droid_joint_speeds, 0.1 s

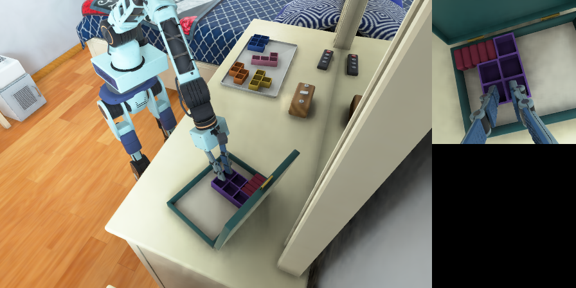R joints -1 47 -19 77 31 40 -32, 720 -103 68, 38 2 -93, 4 -100 -1, 22. Torso joints 433. Base. Camera 1042 -460 765, -46 46 -76, 71 70 -1

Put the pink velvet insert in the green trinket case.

[-0.30, -0.39, -0.06, 0.34, -0.02, 0.11, 0.40, 0.84, 0.000, 0.000, 0.000, 0.00]
